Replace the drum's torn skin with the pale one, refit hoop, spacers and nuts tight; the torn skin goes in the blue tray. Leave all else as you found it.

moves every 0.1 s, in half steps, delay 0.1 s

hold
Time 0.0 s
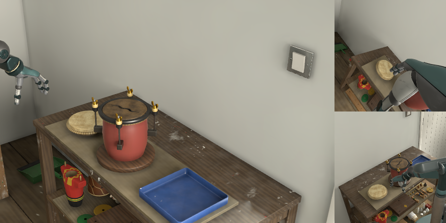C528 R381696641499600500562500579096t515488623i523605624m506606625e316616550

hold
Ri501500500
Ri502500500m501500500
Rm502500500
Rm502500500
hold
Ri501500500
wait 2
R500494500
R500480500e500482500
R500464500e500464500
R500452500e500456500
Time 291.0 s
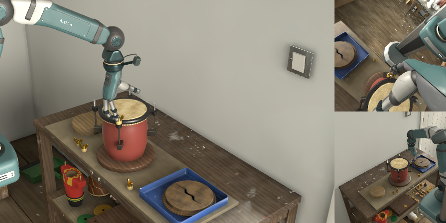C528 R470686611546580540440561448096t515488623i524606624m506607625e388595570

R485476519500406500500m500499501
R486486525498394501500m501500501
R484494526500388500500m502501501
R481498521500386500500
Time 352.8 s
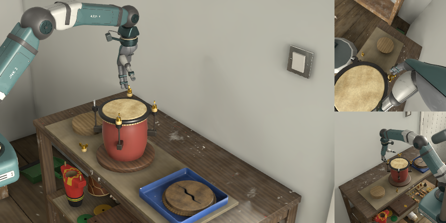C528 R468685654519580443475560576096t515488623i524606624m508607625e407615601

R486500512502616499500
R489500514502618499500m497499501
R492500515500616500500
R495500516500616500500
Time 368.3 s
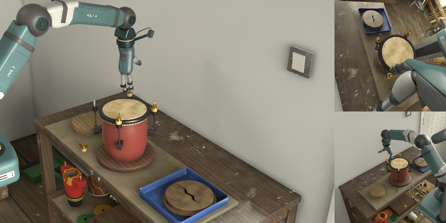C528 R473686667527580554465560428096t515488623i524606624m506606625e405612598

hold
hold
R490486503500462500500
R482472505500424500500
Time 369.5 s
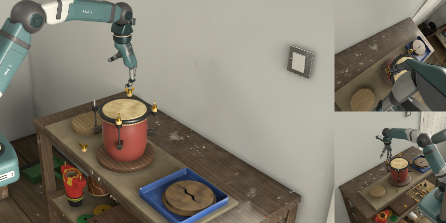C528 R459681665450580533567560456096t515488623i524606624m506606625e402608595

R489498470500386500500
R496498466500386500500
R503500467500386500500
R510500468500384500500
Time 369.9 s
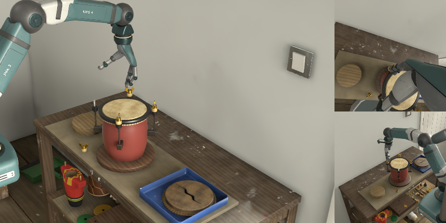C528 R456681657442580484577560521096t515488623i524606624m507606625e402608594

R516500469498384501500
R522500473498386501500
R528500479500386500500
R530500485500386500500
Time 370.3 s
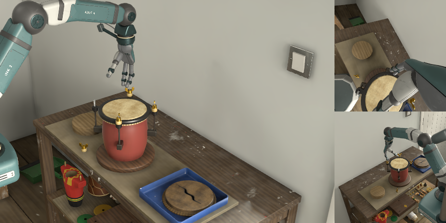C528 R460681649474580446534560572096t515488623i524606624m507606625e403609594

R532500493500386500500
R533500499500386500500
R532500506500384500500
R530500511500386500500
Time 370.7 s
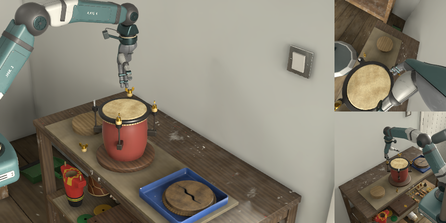C528 R469681647525580445468560573096t515488623i524606624m507606625e405610595

R528500519500386500500
R522500525500386500500
R515504529500384500500
R511510530500386500500
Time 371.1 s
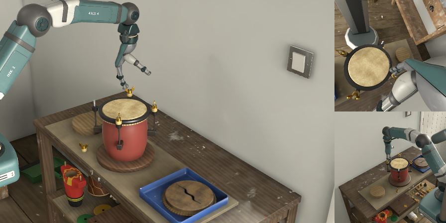C528 R476681652558580483424560523096t515488623i524606624m507606625e406612597

R504520529500396500500
R500526527500410500500
R497518517500446500500
R498506505500480500500
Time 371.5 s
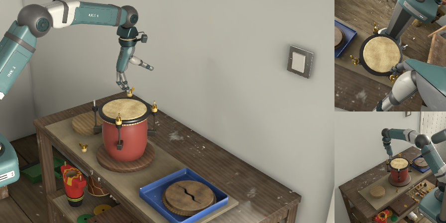C528 R477685660553580528429560463096t515488623i524606624m507606625e406612598

hold
hold
R495500496500546500500
R490502494500592500500
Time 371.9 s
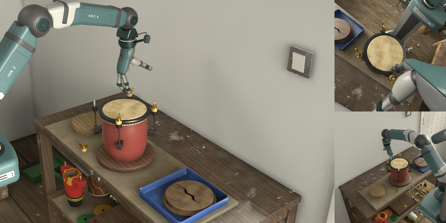C528 R477686661550580533433560457096t515488623i524606624m507606625e406612598

R487502491500610500500
R486500487500612500500
R486500487500612500500m498501500
R484500490500610500500
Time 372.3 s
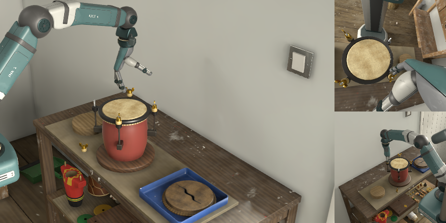C528 R475686657559580489421560514096t515488623i524606624m508606625e406613599

R481500494500612500500
R481500498500612500500m498501500
R483500502502612499500m497501500
R484502504502612499500
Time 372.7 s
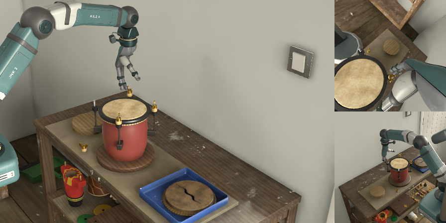C528 R470686654532580449457560567096t515488623i524606624m507606625e407615600

R484500508500612500500
R486500512500612500500m498500500
R489502514500612500500m498499500
R491502513500612500500
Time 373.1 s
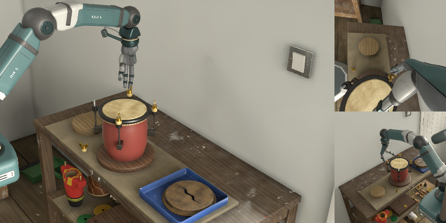C528 R464686656484580442521560577096t515488623i524606624m506607625e408615600

R497500515500612500500
R499500516502612499500
R501500515500612500500m498499500
R503500514500612500500
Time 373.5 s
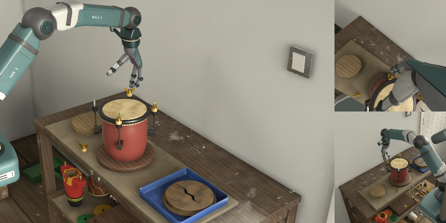C528 R462686661446580473572560536096t515488623i524606624m506607625e408615599

R507500514500612500500
R511500512500612500500
R512500510500612500500m499499500
R513500507500612500500
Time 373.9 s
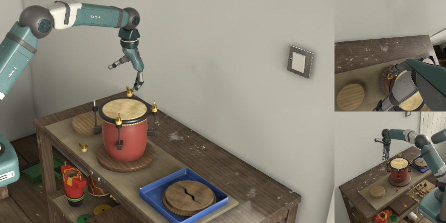C528 R463686666444580522575560471096t515488623i524606624m506607625e406613598

R513500504500612500500
R514500502500612500500
R514500497499612503500m498499501
R513500495499612503500
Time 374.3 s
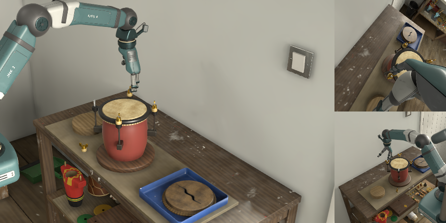C528 R468686668479580557529560426096t515488623i524606624m507606625e405611597

R512500494500612500500
R512500492500604500500
R506500495498566501500
hold
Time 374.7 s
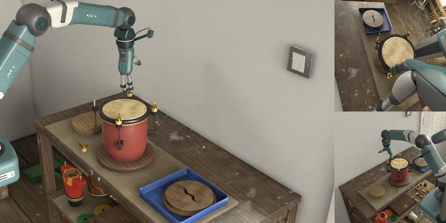C528 R473686667522579557472561426096t515488623i524606624m506606626e404612598

R501500502500504500500m498500500
hold
hold
R491486505500462500500
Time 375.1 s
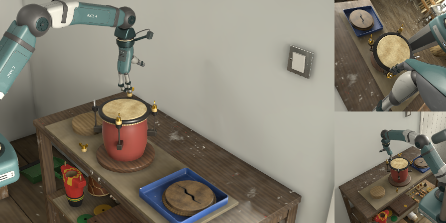C528 R474686666532580551457560433096t515488623i524606624m506607626e405612599

R482474509500424500500
R479474515500402500500m499499500
R479486520500392500500m501500500
R478496518500386500500
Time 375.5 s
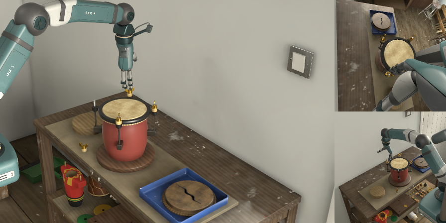C528 R470682669506580560493560421096t515488623i524606624m505606626e404611598

R475498513500386500500m502500500
R478498505500386500500
R481500498500388500500
R486500494500388500500
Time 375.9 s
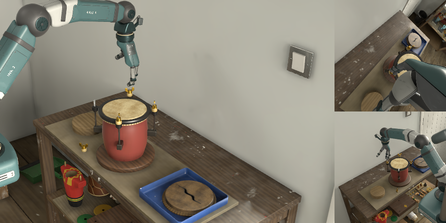C528 R463681671458580543555560442096t515488623i524606624m506606626e405612599

R489500488500386500500
R494504480502386499500
R499510476500388500500
R502520472500396500500
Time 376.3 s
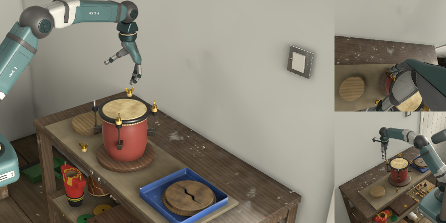C528 R460682667440580498580560503096t515488623i524606624m507606626e406614600

R503528476500412500500
R503518485500446500500
R502506495
hold
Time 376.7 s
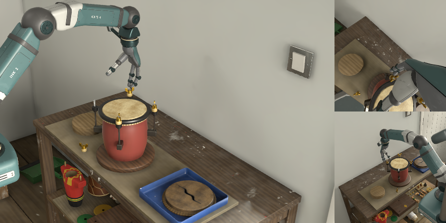C528 R461686661453580463563560549096t515488623i524606624m507606626e407615601

R500500500500500500500
hold
R500500500500508500500
R503500501500540500500
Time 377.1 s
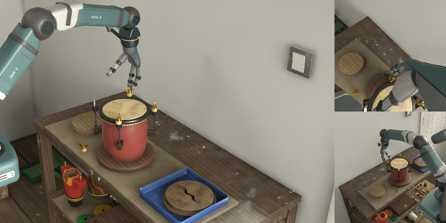C528 R461686661453580462562560550096t515488623i524606624m507606626e407615601

R505498502500576500500
R507500505500592500500
R507500510500594500500
R509500509500594500500m498500500
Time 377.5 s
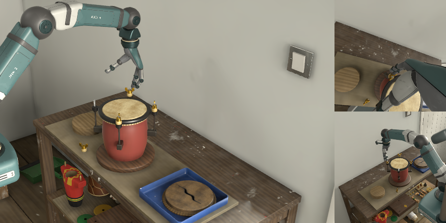C528 R461686663440580493579560510096t515488623i524606624m508607625e407614599

R508500507500594500500m497500500
R507500505500584500500
R506500504500570500500m496500500
R504500500498552501500
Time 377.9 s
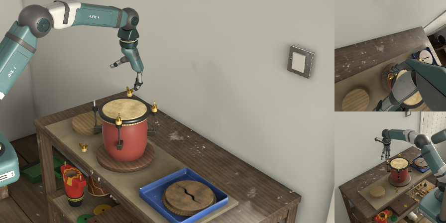C528 R464686667448580530570560461096t515488623i524606624m509607625e406613598

R501500497498536501500m495499500
R498500496498518501500
Rm494499499
R496500497498502501500
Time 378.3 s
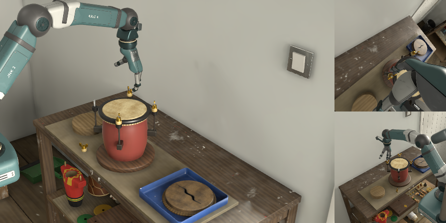C528 R465686668456580541559560447096t515488623i524606624m508606625e405612597

hold
Rm494500500
R497498495t500505501i500492501m497492500
R503492496t500511501i500485501m499486500
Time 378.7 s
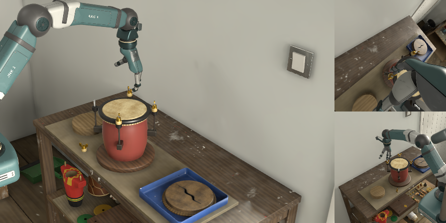C528 R465686668456580541559560446096t515488623i524605624m507607625e405612597

R509482500t500513501i500486501m499486501
R507472501t500513500i500489500m499486501
R500472500500498500500t500512500i500489500m500487501
R484484490504482495500t500513500i500489500m500488500
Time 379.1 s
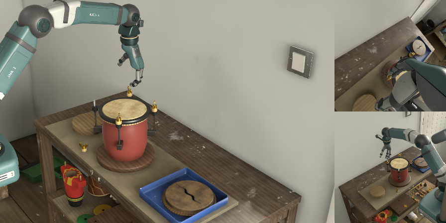C528 R466683668456580541559560446075t515501624i524590626m506593625e406613598

R467498479510462488500t500514500i500489500m500488500
R447506466514442479500t500512500i500490500m500488500
R432510458515424472500t500509500i500495500m500495500
R422510452513412464500t500502500i500496500m500495500
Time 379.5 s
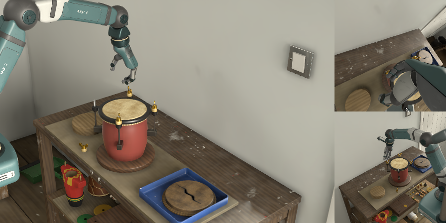C528 R458682662453582532579555474043t515518624i524575626m506576626e398605591

R416512451512408458500t500502500m500497500
R414512450508406453500i500497499m500497499
R411514449503408449500i500499500m500499500
R412528451502412447500
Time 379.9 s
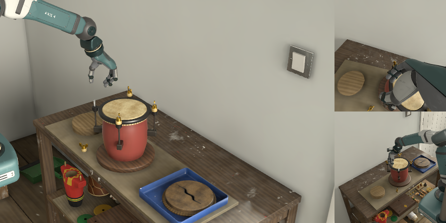C528 R440685651468594510589526539037t515520624i524572625m506573625e380594574

R416548455499420449500
R441584472497444463500
R469612487499472480500
R487628497499490494500
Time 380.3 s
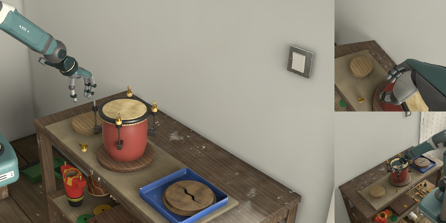C528 R427699642499600500563501577037t515521624i524572626m506573625e369591563

R496628500
R498624501500500500500
R499616503
R501594502
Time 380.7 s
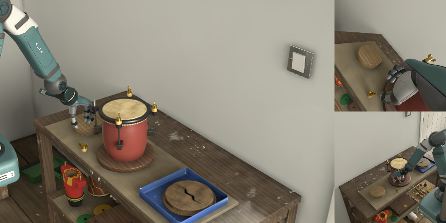C528 R426726642500600500561500579037t515521624i524572626m506573625e383596580

R500568500
R499536498
R500512500
hold
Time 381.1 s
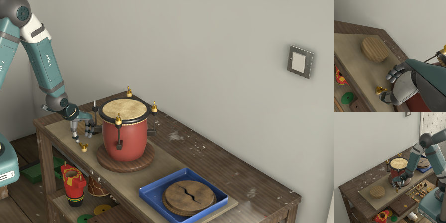C528 R426739642500600500561500579037t515521624i524572626m506573625e392603593

hold
R500514500
R500528500
R500536500
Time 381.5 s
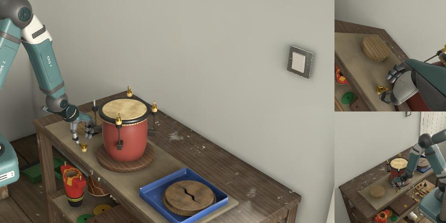C528 R426740642500600500561500579037t515521624i524572626m506573625e393604594

R500536500
R500534500
R500532500
R502520499
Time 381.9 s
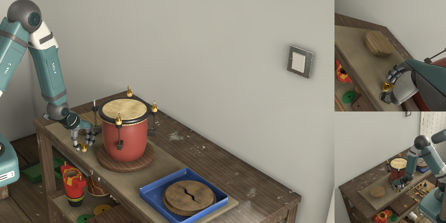C528 R426748642500600500561500579037t515521624i524572626m506573625e398609600

hold
hold
hold
Rt500505500i500494500m500495500
hold
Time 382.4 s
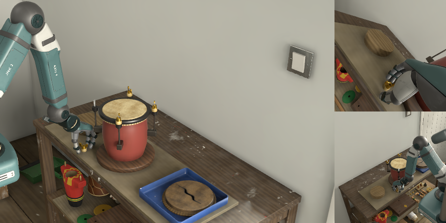C528 R426750642500600500561500579037t515521624i524572626m506573625e399611602

Ri500494500m500495500
Rt500504500i500494500m500494500
Rt500504500i500494500m500495500
Rt500504500i500494500m500494500
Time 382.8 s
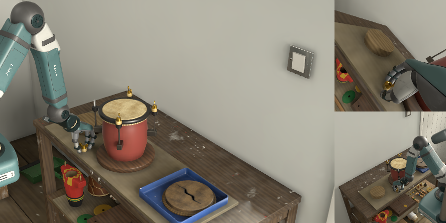C528 R426750642500600500561500579026t516526624i524565626m506567626e399611602

Rt499505500i500493500m500494500
Rt499505500i500493500m500494500
Rt499500500i500498500m500494500
Rt500502499i499496499m500499499
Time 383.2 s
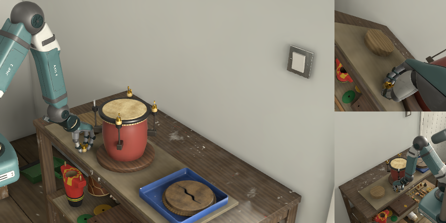C528 R426750642500600500561500579015t515529625i524559626m506560626e399611602

Rt501507498i499495498m500498498
Rt502512497i499494498m500497498
R500498500t502512497
R500486500m500496498
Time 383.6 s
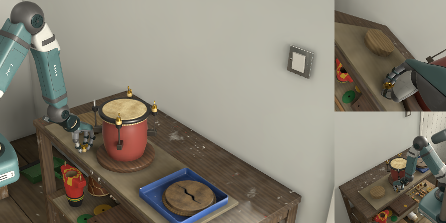C528 R426750642500600500561500579014t515529624i524557626m507559625e399611602

R500472500t501509498
R499466498
R500466500
R500480500i499496499
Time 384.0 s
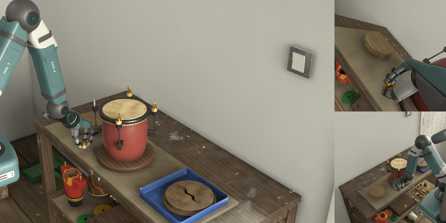C528 R426745642500600500561500579012t515531624i524556626m507560625e396608598

R500492500
R500500500
hold
hold
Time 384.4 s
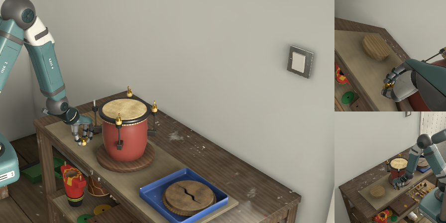C528 R426742642500600500561500579012t515531624i524556626m507560625e395606596

hold
R500472500
R500442500
R500416500
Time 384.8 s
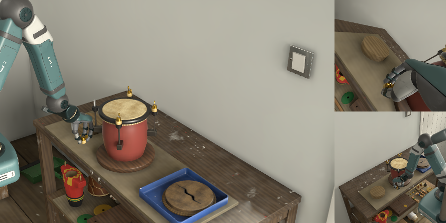C528 R426738642500600500561500579012t515531624i524556626m507560625e393604594

R500402500
R500394500
R500394500t501510497i499496498m499495498
R500394500
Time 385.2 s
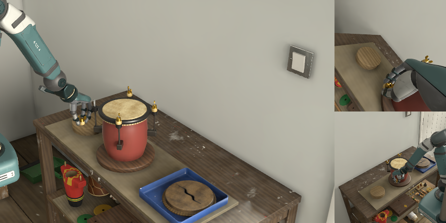C528 R426717642500600500561500579012t515531624i524556626m507560625e381595578

R500394500
R504396500
R513402495500504500500
R543430487500512500500
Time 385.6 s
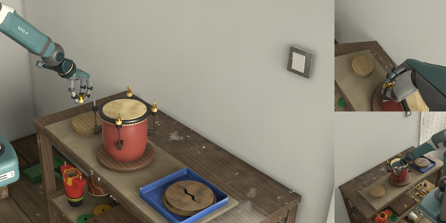C528 R426695642501600500562499579012t515531624i524557625m506560625e368591562

R570464478498518501500
R566502480498516501500
R545524486500510500500
R522522491
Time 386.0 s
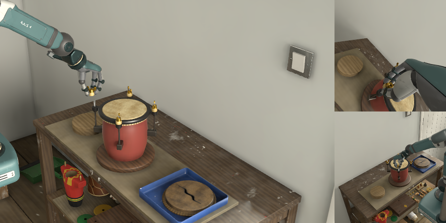C528 R438689638500600500570500572012t516531624i524557625m506560625e367591560

hold
R503502496500500500500
Rt500509498
hold
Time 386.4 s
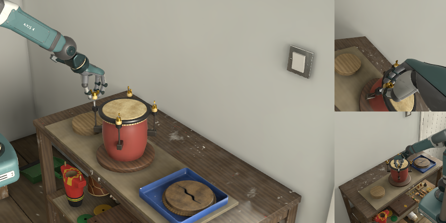C528 R439691637500600500571500571012t516531624i524557625m506560625e369591562

R500504500
R499506498
R499508498
R500506500
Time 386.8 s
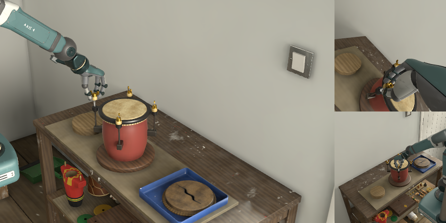C528 R439692637500600500571500571012t515531624i524556625m506560625e369591562

R500506500
R500506500
hold
hold
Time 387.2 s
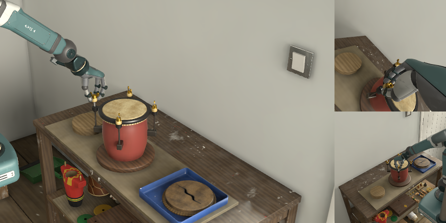C528 R439693637500600500571500571012t515531624i524556625m506560625e370591563

hold
R502506499
R503512501
R501512502
R500510500
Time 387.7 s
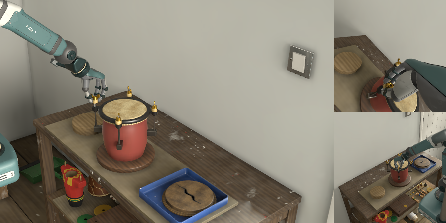C528 R440695637500600500571500571012t515531624i524556625m506560625e371591564

R500510500
R500512500
R500516500
R500516500
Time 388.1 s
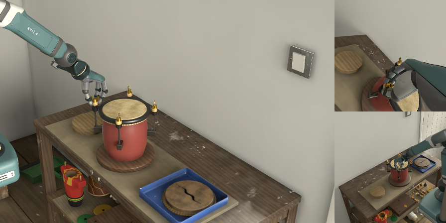C528 R440698638500600500571500571012t515531624i524556625m506560625e372591565

R499510498
R499504498
Rt499510497
hold
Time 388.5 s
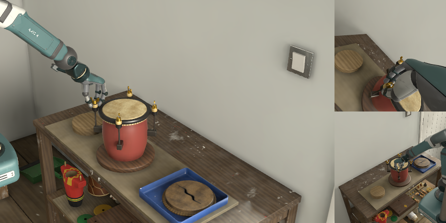C528 R439699637500600500571500571012t515531624i524556625m506560625e373592566

Rt500507498i499497499m500496499
Rt501502500i500499500m500498500
Rt501499500i500501500m500501500
Rt501497500i500503500m500503499
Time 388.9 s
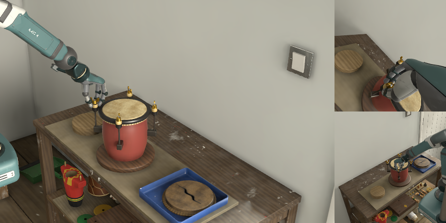C528 R439699637500600500571500571013t515530624i524557626m506560626e373592566

Rt500495500i500505500m500505500
Rt500491500i500514500m500510500
Rt500495500i500511500m500508500
Rt500498500m500505500
